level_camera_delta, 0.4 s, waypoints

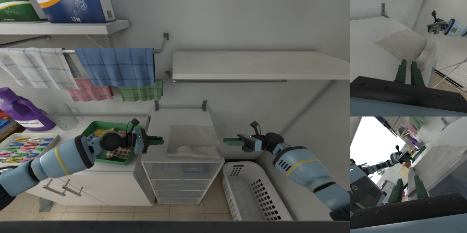R 247 462 323, -100 -1 1, 0 60 80, 29. L -70 464 331, 86 42 29, 37 -12 -92, 13. Base. Head 0 43. Camera 1398, 0 68 73, 100 0 0

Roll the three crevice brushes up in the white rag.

R501494497538500499505 L500500500 B500500500 E499500
